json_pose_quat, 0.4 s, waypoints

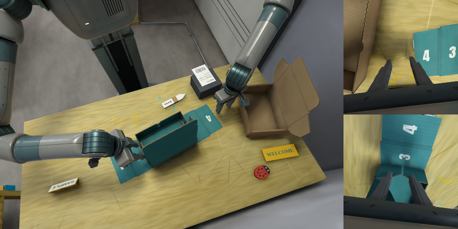R 532 -105 75, 1 32 -95, -100 -3 -2, 48. L 514 330 36, 0 -1 -100, 4 -100 1, 50. Base. Camera 769 -34 836, -39 15 -91, 45 89 -5
{"right": {"position": [0.532, -0.105, 0.075], "rotation": [0.119, -0.709, 0.686, 0.108], "gripper": 0.048}, "left": {"position": [0.514, 0.330, 0.036], "rotation": [0.003, 1.000, 0.018, 0.001], "gripper": 0.050}, "base": [0.000, 0.000, 0.000]}

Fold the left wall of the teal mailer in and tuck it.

{"right": {"position": [0.528, -0.105, 0.063], "rotation": [0.107, -0.711, 0.686, 0.110]}, "left": {"position": [0.515, 0.323, 0.010], "rotation": [0.000, 1.000, 0.013, 0.002]}}
